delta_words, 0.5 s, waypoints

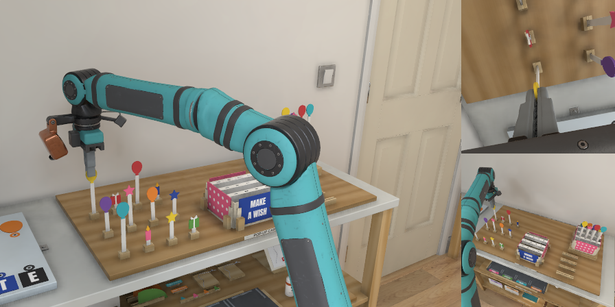R -347 500 1175, 0 100 0, 53 0 -85, 2. Base. Camera 654, 1 35 94, 100 -4 0

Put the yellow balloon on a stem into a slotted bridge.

R right 40 up 88 away 13 tipaway 0 close 2 B500500500
